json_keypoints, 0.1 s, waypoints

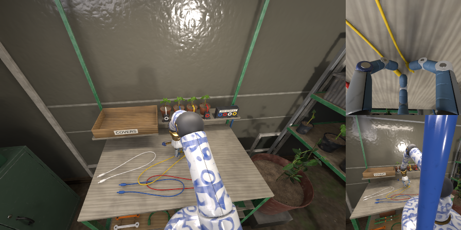R 583 32 26, -1 -17 -98, 88 -46 8, 27, tips 0 -21 132, 19 11 132, -19 11 132. Base. Camera 26 142 795, 78 -8 -62, -10 -99 0
{"arm": {"points": [583.7, 53.0, 144.6, 562.2, 43.1, 24.7, 603.9, 21.3, 28.3], "thumb": [0.0, -20.8, 132.5], "index": [19.0, 10.9, 132.4], "middle": [-19.2, 11.1, 132.5]}, "base": [0.0, 0.0, 0.000]}

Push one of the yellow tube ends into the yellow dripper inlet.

{"arm": {"points": [583.4, 52.1, 126.4, 565.2, 40.7, 6.6, 601.4, 22.3, 9.8], "thumb": [0.0, -18.4, 132.6], "index": [15.0, 8.9, 132.4], "middle": [-15.2, 9.1, 132.4]}, "base": [0.3, 0.0, 0.000]}
